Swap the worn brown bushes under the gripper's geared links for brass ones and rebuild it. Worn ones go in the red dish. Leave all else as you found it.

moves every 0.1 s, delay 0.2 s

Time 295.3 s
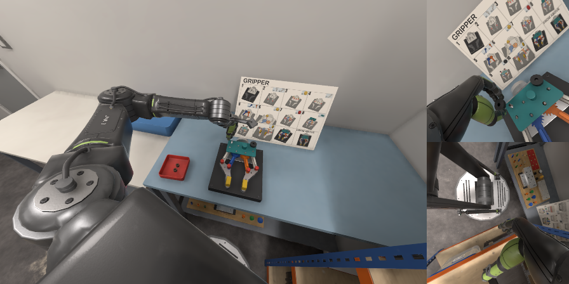C549 R554667195517576437478565573096t515488623i521606624m504606625r487607622l472604602e524592144 L523616362500600500460500409020t515473624i525440625m506436625r489457555l478458551e437563342 E533549

hold
Li498507498
hold
hold
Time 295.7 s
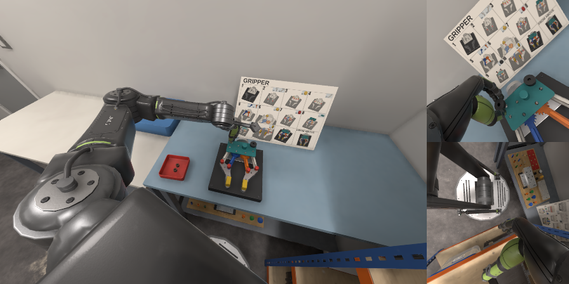C549 R554667195517576437478565573096t515488623i521606624m504606625r487607622l472604602e524592144 L524617360500600500460500409020t515473624i525440625m506436625r489457555l478458551e438564342 E533549

L502501500
L503502501
L502503500
L501503500
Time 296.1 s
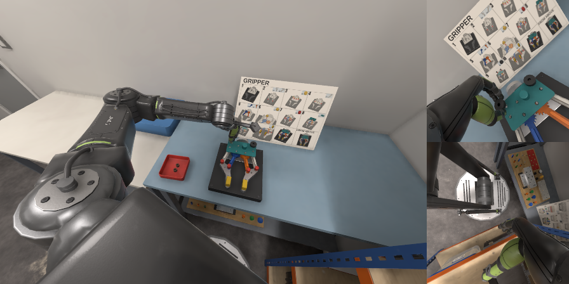C549 R554667195517576437478565573096t515488623i521606624m504606625r487607622l472604602e524592144 L524618360500600500460500409020t515472624i524439625m506436625r489457555l478458551e438564342 E533549

hold
L500502500
hold
hold
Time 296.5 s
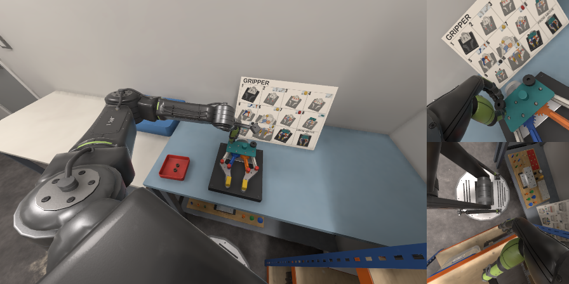C549 R554667195517576437478565573096t515488623i521606624m504606625r487607622l472604602e524592144 L525619361500600500460500409020t515472624i524439625m506436625r489457555l478458551e438565342 E533549

hold
L501501499
L501502499
L501502500
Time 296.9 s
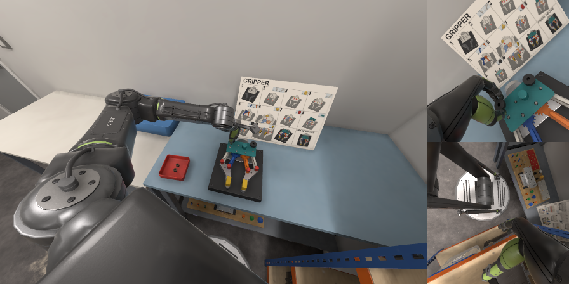C549 R554667195517576437478565573096t515488623i521606624m504606625r487607622l472604602e524592144 L524619361500600500460500409020t515472624i524439625m506436625r489457555l478458551e438565342 E533549

L501502500
L501502500
L500502500500502500500
L500500500500512500500
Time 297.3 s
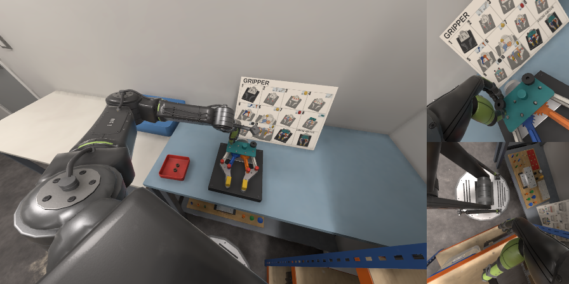C549 R554667195517576437478565573096t515488623i521606624m504606625r487607622l472604602e524592144 L525621361500600500460500409020t516472624i524439625m506436625r489457555l478458551e439565342 E533549

L500500500500523501500t500482495e483493496
L500500500500528500500
L500500500500527500500t500486496i499506498m500507497
L500500501500516500500t500495499i500502499m500502499
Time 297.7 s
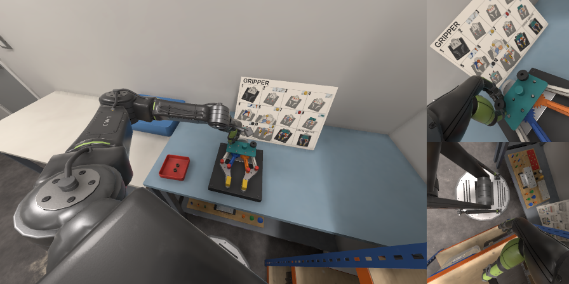C549 R554667195517576437478565573096t515488623i521606624m504606625r487607622l472604602e524592144 L525621361500600500439500420020t516473625i524439625m506436625r489457555l478458551e435564341 E533549

L500500501500506500500t500501500i500499500m500499500
Lt499503500i500497500m500496500
Lt499505500i500495500m500495500
Lt499508500i500488500m500492500r500502504l501502503
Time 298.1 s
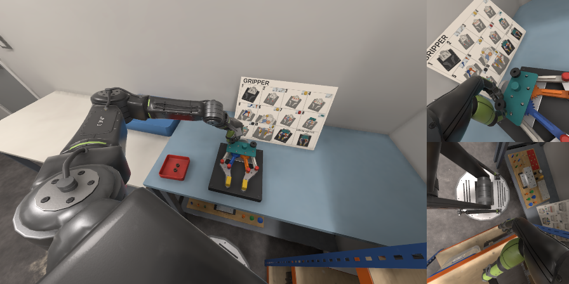C549 R554668195517576437478565573096t515488623i521606624m504606625r487607622l472604602e524592144 L525621361500600500424500434024t517475625i524437625m506435625r489457555l478458551e431563340 E533549

Lt499505500i499491500l501503504
Lt499501500m500497500r500502507l500501504
L501498499r500500504l500501502
L501494499r500500502l500500502
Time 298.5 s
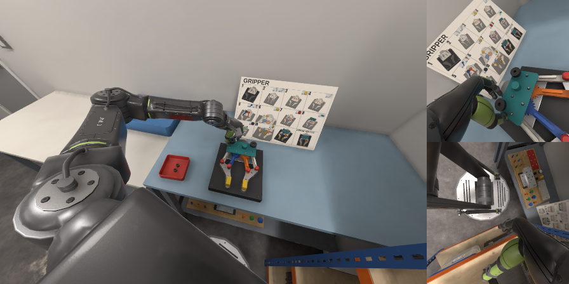C549 R554667195518576437478565573096t515488623i521606624m504606625r487607622l472604602e524592144 L524621361500600500425500434039t516481625i524427625m506427625r490459559l478460554e431563340 E533549

L499488499500499500500t500499500r500500502
L493484497500495500500l501500502
L485484493500490500500r500500502
L478489490500485500500r500500502l500500502
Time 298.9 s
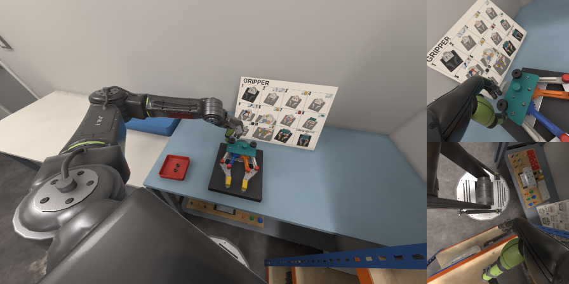C549 R554667195517576437478565573096t515488623i521606624m504606625r487607622l472604602e524592144 L524618360500600500426500433038t515480625i523427625m506427625r490459563l478460557e431562340 E533549

L474495488500483500500l500500502e485493493
L476500489499485500500e486495493
L482501492499488501500
L488503495500491501500
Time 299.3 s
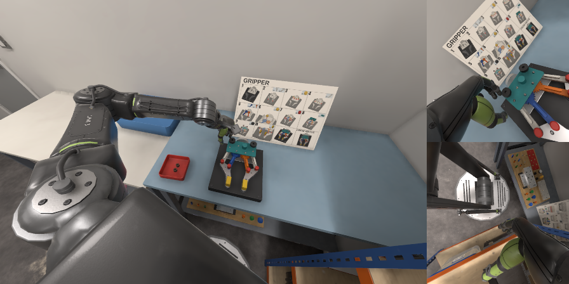C549 R554667195518576437478565573096t515488623i521606624m504606625r487607622l472604602e524592144 L514614356501600500442501419038t515480625i523427625m506427625r490459566l478461559e424559337 E533549

L494504497500495501500
L498503498
L500501499500500500500
L501500500
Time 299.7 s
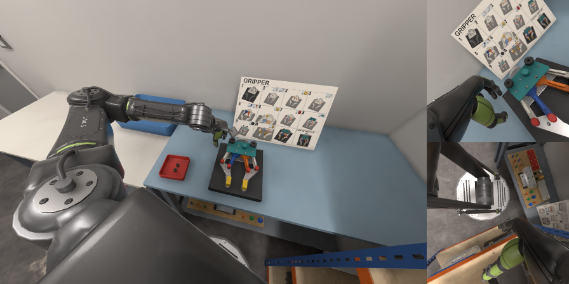C549 R554667195518576437478565573096t515488623i521606624m504606625r487607622l472604602e524592144 L509616354500600500452500412038t515480625i523427625m506427625r490459566l478461559e421559335 E533549

hold
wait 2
Lt504498500i501496500m500499500
L501499500t528485498i502481500m500487503r500501507l501500501
Lt547464486i502459493m500460501r499493532l500500516
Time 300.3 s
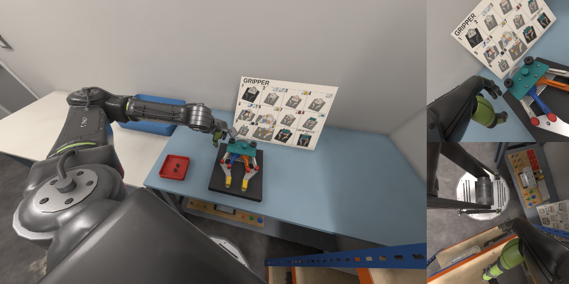C549 R554667195518576437478565573096t515488623i521606624m504606625r487607622l472604602e524592144 L509616354500600500452500413038t516479625i523427625m506427625r490459566l478461559e421560335 E533549

Lt545446469i502443477m499443492r495453553l493479540
Lt518439457i501454474m498443479r493408531l482436536
Lt493451463i500478484m498467482r494412498l482424510
Lt487472478i500492492m499486489r498451481l488447487
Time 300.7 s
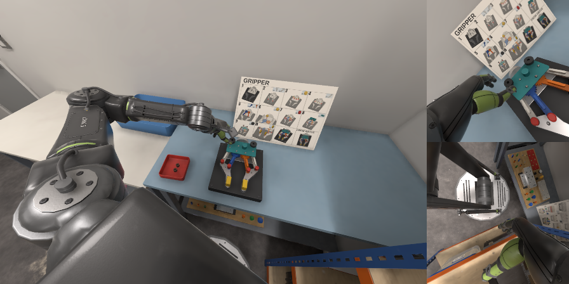C549 R554667195518576437478565573096t515488623i521606624m504606625r487607622l472604602e524592144 L509616354500600500451500413046t570435603i526373612m506375623r487432617l476450593e421559335 E533549

Lt492491493i500499498m500498498r500485489l497481488
Lt495502505i501506506m500520512r501507505l499497497
Lt493512514i502514513m500575514r503554518l502518510
Lt486518518i502526519m501601475r506594491l512562507
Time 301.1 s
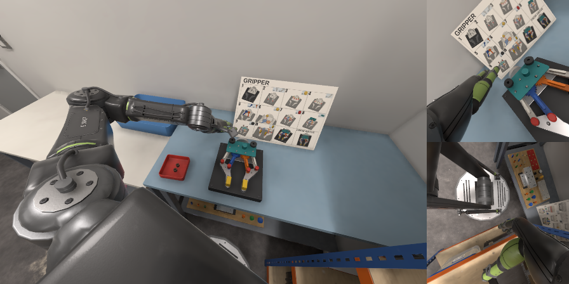C549 R554667195518576437478565573096t515488623i521606624m504606625r487607622l472604602e524592144 L509616354500600500451500413023t559398576i527361601m504359613r483364605l459383591e421559335 E533549

Lt478519513i502520513m501574442r506583450l517576473
Lt481512506i501512506m501527446r503541444l513551453
Lt491508504i500507503m500502476l508515464
Lt498502499m500500493
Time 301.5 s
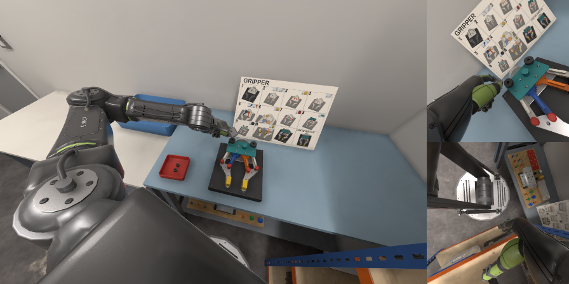C549 R554667195518576437478565573096t515488623i521606624m504606625r487607622l472604602e524592144 L509616354500600500451500413000t538417594i529385619m505460577r489463580l473459581e421559335 E533549

Lt500502500m500500498r500499494l501499495
L501502500r500498495l500499496
L501506500l500500498
L501510500t499500500l500500499
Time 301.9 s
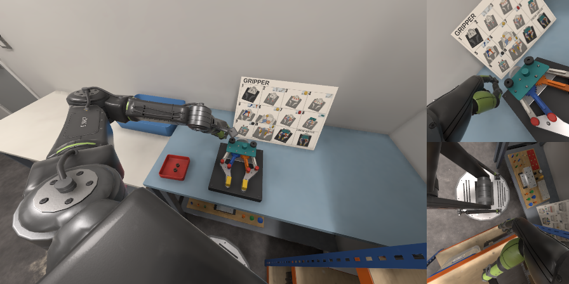C549 R554667195518576437478565573096t515488623i521606624m504606625r487607622l472604602e524592144 L509616354500600500451500413000t533421594i529390621m505460564r490463560l478462556e421559335 E533549

L502513500500499500500
L502512500
L501509500
L506504496
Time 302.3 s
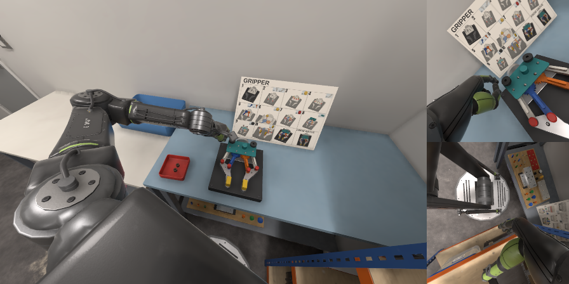C549 R554667195518576437478565573096t515488623i521606624m504606625r487607622l472604602e524592144 L509621354500600500452500412000t532422595i529390622m505460564r490462558l478462555e422561335 E533549

L517501488
L525500484
L530499482
L525499493i507504502
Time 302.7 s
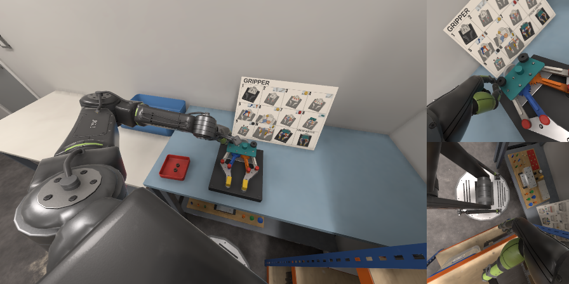C549 R554667195518576437478565573096t515488623i521606624m504606625r487607622l472604602e524592144 L513622352500600500453500411000t532422595i524388621m505460564r490462558l478462555e425563337 E533549

L508499517i506506502
L486498525i501503501e482491494
L467499508i499501500e468488487
L474500490e475494489
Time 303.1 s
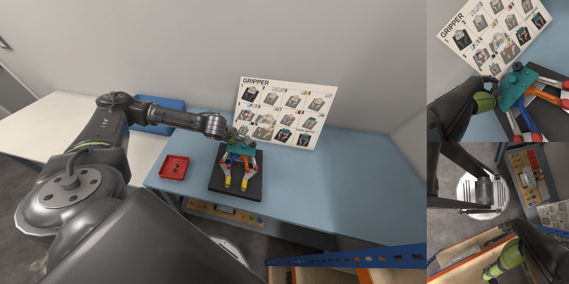C549 R554667195517576437478565573096t515488623i521606624m504606625r487607622l472604602e523592144 L517622355500600500453500412000t532422595i530389621m505460564r490462558l478462555e429564339 E533549

L500499484
L522499484
L532499484
L527499494i506503502
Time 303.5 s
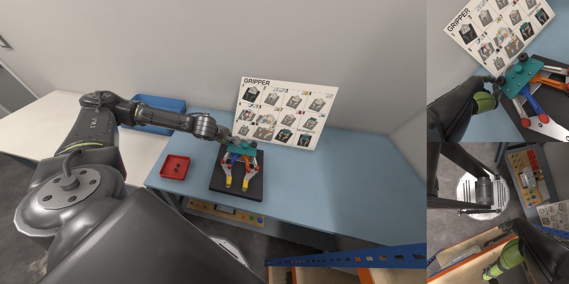C549 R555667195518576437478565573096t515488623i521606624m504606625r487607622l472604602e525592144 L513623351500600500453500412000t532422595i524389621m505460564r490462558l478462555e426563337 E533549

L510499516i506507503
L486499525i502503501
L467499508
L474499490
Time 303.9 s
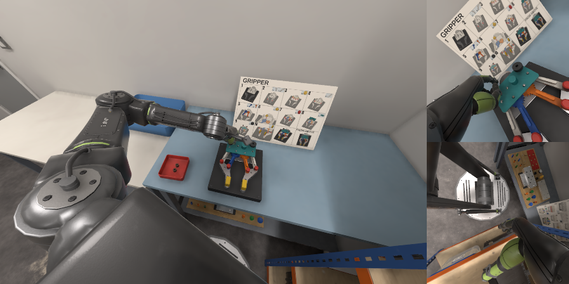C549 R554667195517576437478565573096t515488623i521606624m504606625r487607622l472604602e523592144 L518623354500600500453500412000t532422595i528390621m505460564r490462558l478462555e432565340 E533549

L501499484
L522500484
L532500483e531505513
L527499494
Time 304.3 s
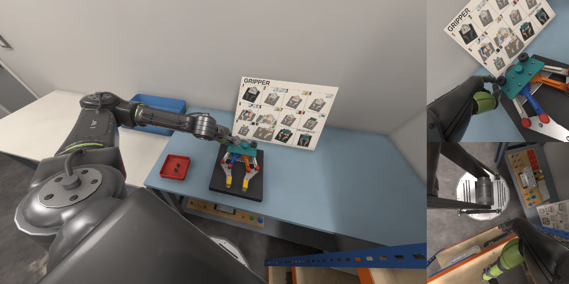C549 R555667195518576437478565573096t515488623i521606624m504606625r487607622l472604602e525592144 L514623351500600501454501411000t532422595i522387620m505460564r490462558l478462555e428565338 E533549

L510499517i507506503
L487499524i501503501
L467499507i500501500
L474500490
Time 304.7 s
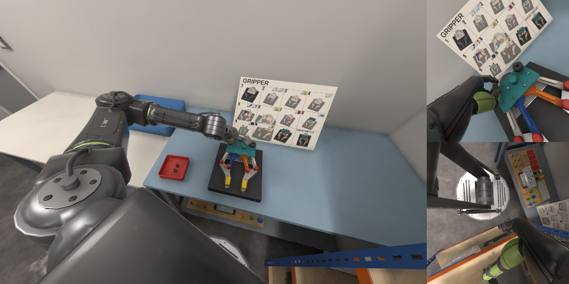C549 R554668195517576437478565573096t515488623i521606624m504606625r487607622l472604602e523592144 L518623354500600500453500412000t532422595i530389621m505460564r490462558l478462555e432565340 E533549

L500500484i499500500
L523499484
L532499484e531506513
L527499494e523500510
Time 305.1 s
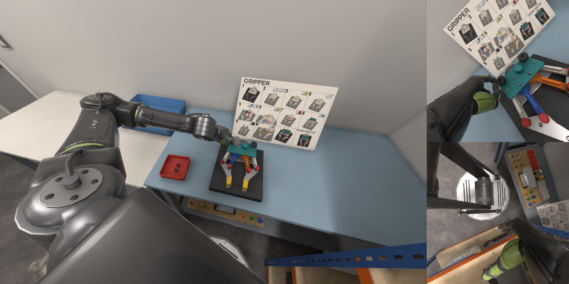C549 R555667195518576437478565573096t515488623i521606624m504606625r487607622l472604602e525592144 L513623351500600500453500412000t532422595i524389621m505460564r490462558l478462555e426564337 E533549

L510499516i508506503
L487498524i502503501
L468498508
L474500490
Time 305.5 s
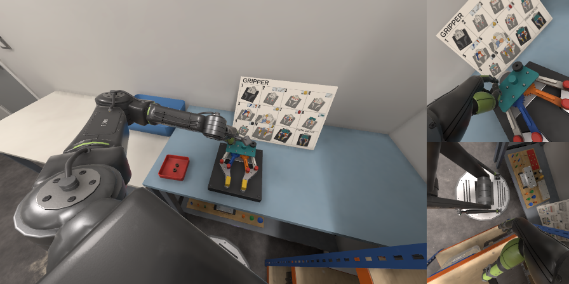C549 R554667195517576437478565573096t515488623i521606624m504606625r487607622l472604602e523592144 L518623354500600500453500412000t532422595i529389621m505460564r490462558l478462555e432564340 E533549

L500500484i499500500
L523500484
L532499484
L527499494
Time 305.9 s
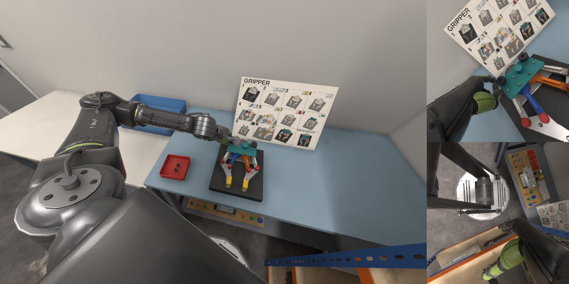C549 R555667195518576437478565573096t515488623i521606624m504606625r487607622l472604602e525592144 L513623351500600500453501412000t532422595i524389621m505460564r490462558l478462555e426563337 E533549

L510499516i508506503
L487499524i502503501
L467499508e469489487
L474499491i499501501e476493489
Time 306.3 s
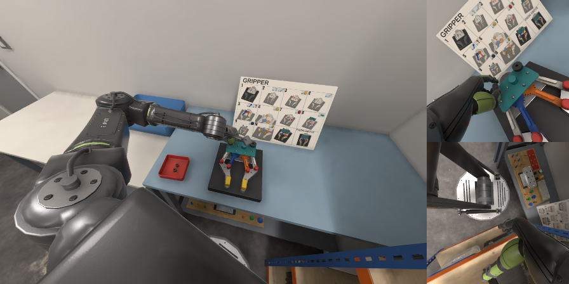C549 R554667195517576437478565573096t515488623i521606624m504606625r487607622l472604602e523592144 L518623354500600500453500412000t532422595i529389621m505460564r490462558l478462555e432565340 E533549

L501499485e502500501
L523500484e523507510
L531500483i502500500e531509512
L526500494i507502501e522503509
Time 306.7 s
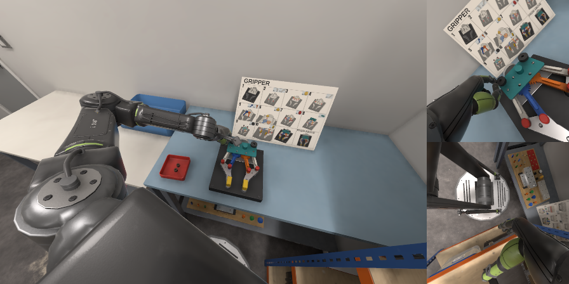C549 R555667195518576437478565573096t515488623i521606624m504606625r487607622l472604602e525592144 L513623352500600501453501412000t532422595i524388621m505460564r490462558l478462555e426563337 E533549

L509500517i506509503e503499501
L487499525e484494494
L468499508i500501500e468491487
L474499490e475498488
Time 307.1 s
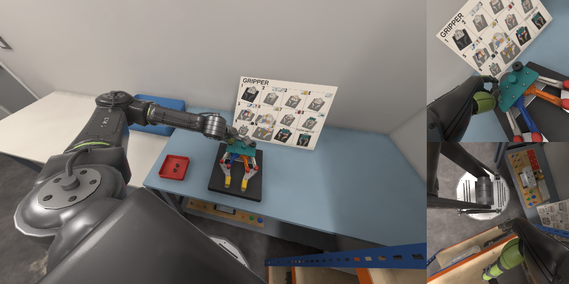C549 R554668195517576437478565573096t515488623i521606624m504606625r487607622l472604602e523592144 L517623355500600500453500412000t532422595i530391621m505460564r490462558l478462555e429564339 E533549

L500499484e502502500
L522500484e522505510
L532500483
L527499494i504504502
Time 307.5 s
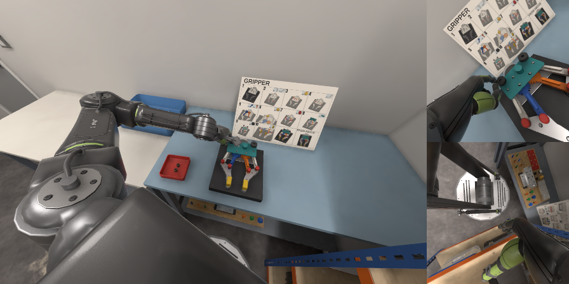C549 R555667195518576437478565573096t515488623i521606624m504606625r487607622l472604602e525592144 L513623352500600501453501412000t532422595i525388620m505460564r490462558l478462555e426563337 E533549

L508499517i503509504
L486499525i502503501
L467500508i501501500
L475500490
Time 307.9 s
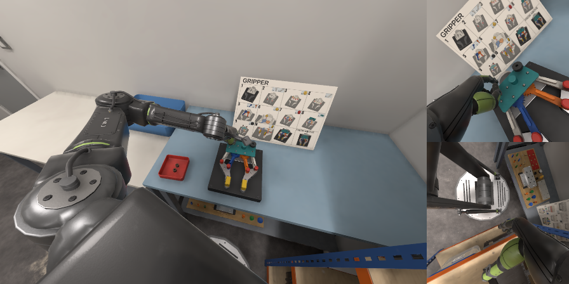C549 R554668195517576437478565573096t515488623i521606624m504606625r487607622l472604602e523592144 L518623354500600500453500412000t532422595i528390621m505460564r490462558l478462555e432565340 E533549

L501499484
L523499484
L532499484
L527499494i506502501e523503509
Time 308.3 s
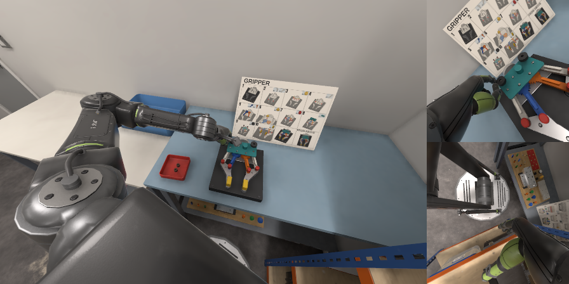C549 R555667195518576437478565573096t515488623i521606624m504606625r487607622l472604602e525592144 L513623351500600500453500412000t532422595i524390621m505460564r490462558l478462555e426564337 E533549

L510499516i507507503e503496502
L487498524i503503501e482492494
L467499507i501501501
L468500494
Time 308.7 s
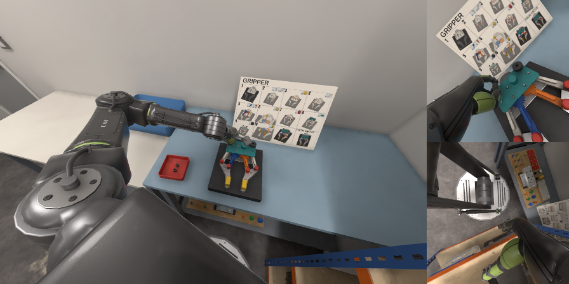C549 R554668195517576437478565573096t515488623i521606624m504606625r487607622l472604602e523592144 L518623354500600500453500412000t532422595i528390621m505460564r490462558l478462555e432565340 E533549

L484500495
hold
hold
hold
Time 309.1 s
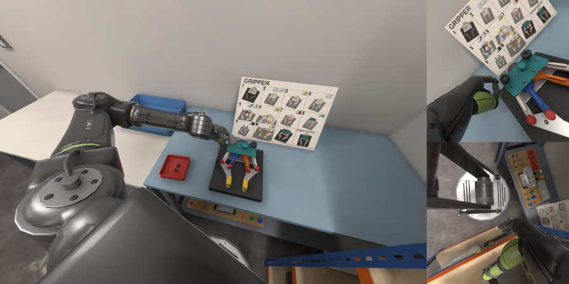C549 R554668195518576437478565573096t515488623i521606624m504606625r487607622l472604602e524592144 L509623353501600500452500412000t532422595i529390622m505460564r490462558l478462555e422563335 E533549

hold
hold
L500500501
hold
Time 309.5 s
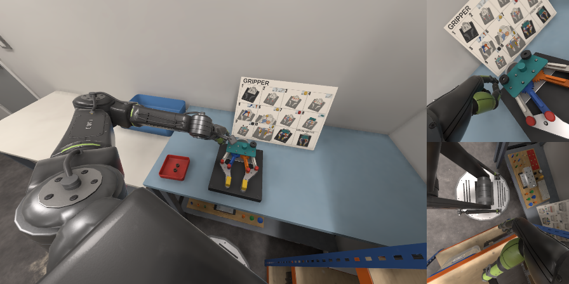C549 R554668195518576437478565573096t515488623i521606624m504606625r487607622l472604602e524592144 L509623353500600500452500412000t532422595i529390622m505460564r490462558l478462555e422563335 E533549

hold
hold
L512499492
L523499485
L529499484i500499499
